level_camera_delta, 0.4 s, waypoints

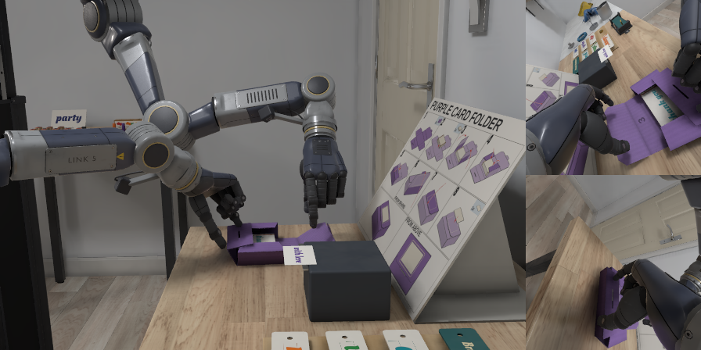R -69 320 958, 46 89 -2, 29 -13 95, 49, tips 15 3 125, 16 91 126, 7 44 74, -10 40 66, -21 38 59. L 82 292 963, -7 100 0, -4 0 100, 49, tips 15 -3 125, 16 -90 126, 6 -43 74, -10 -40 66, -21 -39 60. Base. Camera 363, 0 22 98, 100 2 0

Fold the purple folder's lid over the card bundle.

R501502500500500500499t500500500i500499500m500500500r500500499l500500500 L552524492500500503501t501500500i499500500m500500499r500500500l500500500 B500500500
